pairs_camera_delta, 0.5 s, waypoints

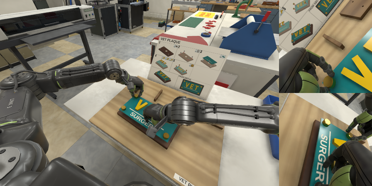R 50 140 511, 1 71 71, -60 -56 57, 19, tips 15 23 124, 15 70 125, 6 44 74, -10 40 66, -21 39 60. L -18 11 635, -1 71 70, -80 42 -43, 4, tips 4 -33 125, 28 -58 125, 7 -45 70, -10 -41 62, -22 -40 56. Base. Camera 528, 0 -72 -70

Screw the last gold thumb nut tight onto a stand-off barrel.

R: position x=+1 y=+11 z=+10 rotation rx=-0.1 ry=+0.1 rz=+0.1 grip=-1 thumb thumb_x=+2 thumb_y=+2 thumb_z=+0 index index_x=+0 index_y=+3 index_z=+0 middle middle_x=+0 middle_y=+0 middle_z=+0 ring ring_x=+0 ring_y=+0 ring_z=+0 little little_x=+0 little_y=+0 little_z=+0 | L: position x=+0 y=+0 z=+2 rotation rx=+0.0 ry=+0.1 rz=+0.0 grip=+11 thumb thumb_x=+7 thumb_y=+8 thumb_z=+0 index index_x=-7 index_y=-9 index_z=+0 middle middle_x=+0 middle_y=+0 middle_z=-1 ring ring_x=+0 ring_y=+0 ring_z=-1 little little_x=+0 little_y=+0 little_z=+0 | base forward=+0 left=+0 turn_left=+0.0
